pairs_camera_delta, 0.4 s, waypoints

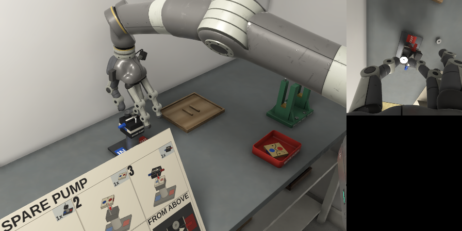R -140 -26 1165, -3 82 57, 84 33 -43, 21, tips 0 -24 176, 30 95 176, 0 20 178, -30 96 176. Base. Camera 803, 3 -82 -57

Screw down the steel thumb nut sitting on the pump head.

position x=+0 y=-2 z=+0 rotation rx=+1.4 ry=-41.8 rz=-29.2 grip=+2 thumb thumb_x=+0 thumb_y=-1 thumb_z=+0 index index_x=+0 index_y=+27 index_z=-17 middle middle_x=+0 middle_y=+1 middle_z=+0 ring ring_x=+0 ring_y=+27 ring_z=-17 | base forward=+0 left=+0 turn_left=+0.0
